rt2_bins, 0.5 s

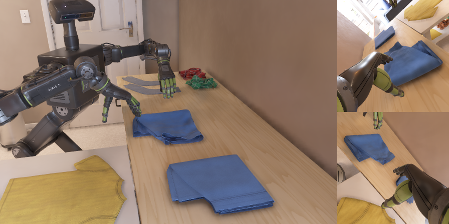R 402 -290 984, 0 0 -100, 64 76 0, 96, tips 15 -12 123, 21 106 124, 4 106 125, -13 107 122, -28 104 102. L 412 146 917, 4 -8 -100, -51 86 -9, 96, tips 15 12 123, 21 -105 125, 4 -106 125, -13 -107 122, -28 -104 102. Base. Camera 877 -1128 1423, -30 86 -41, 95 32 -2

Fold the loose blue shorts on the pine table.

0 128 128 128 128 128 128 0 128 128 128 128 128 128 128 128 128 128 128 128 128 128 128 126 131 128 129 128 128 0 128 128 128 128 128 128 128 128 128 128 128 128 128 128 128 128 128 128
